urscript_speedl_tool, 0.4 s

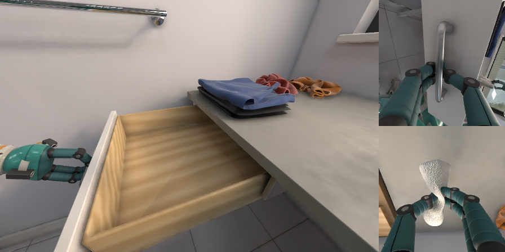R 469 -22 101, -1 100 3, -35 -3 93, 3, tips 0 -15 145, 12 5 146, -12 6 146. L -253 269 233, 83 47 30, 44 -88 15, 0, tips 0 1 142, 12 -1 144, -12 -2 144. Base. Head 14 32. Camera 977, 0 52 85, 100 0 0

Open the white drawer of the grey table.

speedl(in_tool([0.000, 0.000, 0.000, 0.00, 0.00, 0.00]), a=5) # right
rq_move(255) # right
set_thumb([0.000, 0.000, 0.000]) # right
set_index([0.000, 0.000, 0.000]) # right
set_middle([0.000, 0.000, 0.000]) # right
speedl(in_tool([0.001, -0.013, -0.024, 0.02, -0.01, -0.01]), a=5) # left
rq_move(255) # left
set_thumb([0.000, 0.000, 0.000]) # left
set_index([0.000, 0.000, 0.000]) # left
set_middle([0.000, 0.000, 0.000]) # left
set_base([0.000, 0.000, 0.000])
set_head([0.00, 0.00])
